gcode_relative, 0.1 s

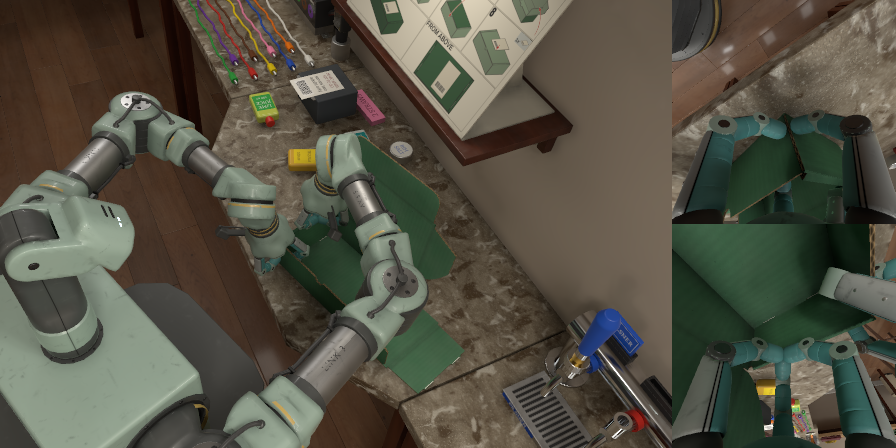R 554 125 71, 6 24 -97, -47 86 19, 0, tips 0 -9 130, 6 3 130, -7 2 131. L 461 129 19, 28 0 -96, 33 94 9, 12, tips 0 17 133, 8 -2 128, -14 -10 131. Base. Camera -51 -444 1075, 48 41 -77, 71 -70 7

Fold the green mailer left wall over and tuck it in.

T2 G91 G1 X0.7 Y0.1 Z0.5 A0.2 B-0.3 C-1.7 S17.0
T2 M100 (thumb) 0.0 1.8 -0.2
T2 M100 (index) 1.7 -0.9 -0.2
T2 M100 (middle) -1.5 -0.8 -0.1
